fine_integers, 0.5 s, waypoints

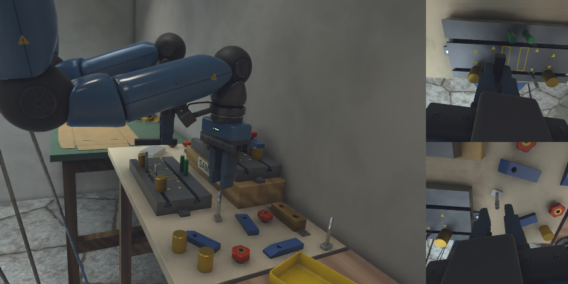R 435 -197 807, 0 0 -100, 25 -97 0, 24. L 393 32 831, 0 0 -100, -14 -99 0, 13. Base. Camera 141 -702 1046, 45 85 -27, 89 -45 8
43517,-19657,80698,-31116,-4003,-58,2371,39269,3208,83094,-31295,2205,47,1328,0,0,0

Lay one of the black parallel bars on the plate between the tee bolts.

43529,-19655,80669,-31145,-4035,-82,2371,39713,1446,77050,-31374,153,55,1,15,-1,0
